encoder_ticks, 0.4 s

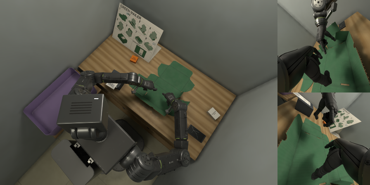R joints 36 33 -52 90 68 -53 -32, 507 -67 91, 3 9 -100, 39 92 10, 59, tips 13 -9 104, 13 88 104, 5 37 62, -9 34 56, -18 33 50. L joints 26 38 -49 111 46 -48 -3, 469 57 125, 13 -16 -98, -59 78 -21, 27, tips 13 -12 91, 13 -67 91, 5 -37 62, -8 -34 56, -18 -32 50. Torso joints 804. Base. Camera 131 -141 1223, 23 22 -95, 70 -72 1
2454,2419,1453,3075,2824,1444,1682,59,13,-9,104,13,88,104,5,37,62,-9,34,56,-18,33,50,2340,2483,1492,3309,2568,1501,2017,27,13,-12,91,13,-67,91,5,-37,62,-8,-34,56,-18,-32,50,804,0,0,2048

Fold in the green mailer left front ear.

2453,2356,1414,2942,2787,1465,1636,59,13,-9,104,13,88,104,5,37,62,-9,34,56,-18,33,50,2083,2507,1609,3466,2239,1502,2276,29,13,-11,91,12,-68,91,5,-37,62,-8,-34,56,-18,-32,50,804,0,0,2048
